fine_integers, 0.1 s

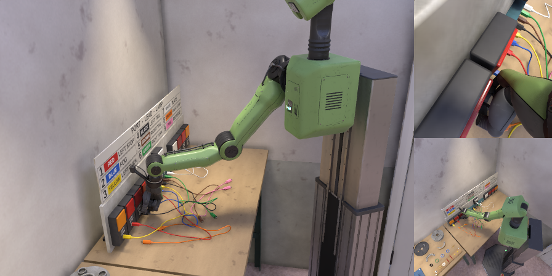R 614 -246 43, 43 41 -81, -36 -74 -57, 1, tips 17 35 106, 19 57 108, 7 45 63, -11 43 56. Base. Camera 688 1018 877, -24 -89 -39, -96 28 -4
61354,-24630,4277,-24806,6606,-4459,89,1723,3523,10609,1856,5703,10801,659,4521,6267,-1057,4349,5573,0,0,0

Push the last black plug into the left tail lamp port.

62210,-24875,4420,-24776,6569,-4510,0,2057,5614,9313,2320,3694,9208,657,4520,6232,-1056,4345,5581,7,0,1
